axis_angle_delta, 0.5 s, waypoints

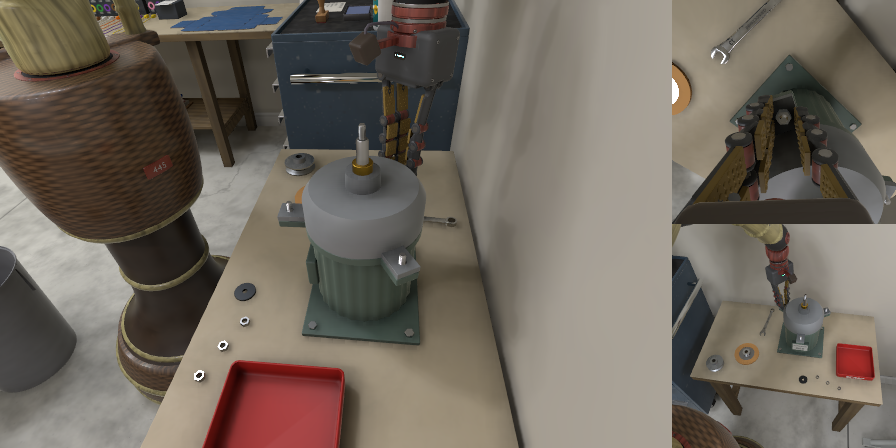R 696 112 902, 0 -9 -100, 95 -32 3, 20. Camera 881 -316 1191, -45 60 -66, 83 55 -6

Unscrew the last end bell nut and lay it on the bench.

position: 0.0 0.3 0.8; rotation: 0.00 -0.09 -1.00 53.0
